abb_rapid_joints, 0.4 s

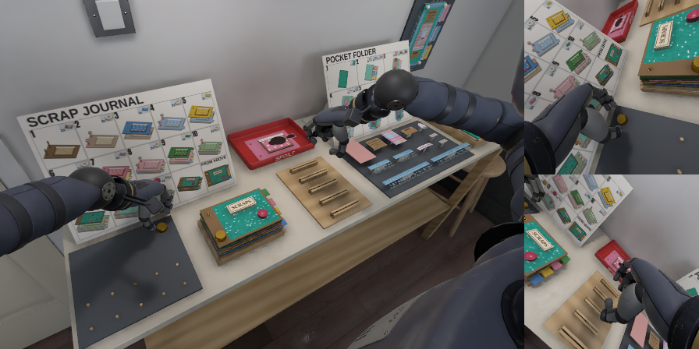R joints 77 63 -66 126 66 -78 46, 488 -215 173, 0 0 -100, 97 26 0, 24, tips 17 20 106, 17 74 108, 7 44 74, -10 40 66, -22 39 60. L joints 109 46 -131 98 107 -26 -6, 570 188 51, -2 -1 -100, -69 72 1, 38, tips 15 -20 124, 24 -73 125, 7 -74 125, -10 -41 66, -21 -39 59. Torso joints 603. Base. Camera 106 206 598, 61 -39 -69, -50 -86 6
T_ROB_R: MoveAbsJ [77.1,63.4,-65.9,125.9,66.4,-77.8,46.1], vmax, fine, tool0;
T_ROB_R: g_MoveTo 23.9;
T_ROB_R: Set_thumb [16.6,19.8,106.5];
T_ROB_R: Set_index [16.6,73.9,107.5];
T_ROB_R: Set_middle [6.6,43.5,73.7];
T_ROB_R: Set_ring [-9.8,40.4,65.9];
T_ROB_R: Set_little [-21.6,38.7,59.7];
T_ROB_L: MoveAbsJ [109.1,46.1,-131.2,97.6,106.5,-25.6,-6.3], vmax, fine, tool0;
T_ROB_L: g_MoveTo 38.4;
T_ROB_L: Set_thumb [14.8,-19.8,124.5];
T_ROB_L: Set_index [23.5,-72.8,125.1];
T_ROB_L: Set_middle [6.5,-73.6,125.5];
T_ROB_L: Set_ring [-10.0,-40.5,66.1];
T_ROB_L: Set_little [-21.1,-39.4,59.1];
Set_torso [602.8];
Set_base [0.0,0.0,0.0];

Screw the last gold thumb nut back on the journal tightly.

T_ROB_R: g_MoveTo 24.0;
T_ROB_R: Set_index [16.5,73.9,107.5];
T_ROB_R: Set_middle [6.6,43.5,73.8];
T_ROB_R: Set_ring [-9.9,40.5,66.0];
T_ROB_R: Set_little [-20.6,38.6,59.7];
T_ROB_L: MoveAbsJ [108.2,46.0,-131.0,97.9,102.4,-24.9,-1.5], vmax, fine, tool0;
T_ROB_L: g_MoveTo 38.2;
T_ROB_L: Set_thumb [14.4,-19.6,124.7];
T_ROB_L: Set_index [23.7,-72.2,125.1];
T_ROB_L: Set_little [-21.6,-39.5,58.3];
Set_base [0.0,-0.1,0.0];
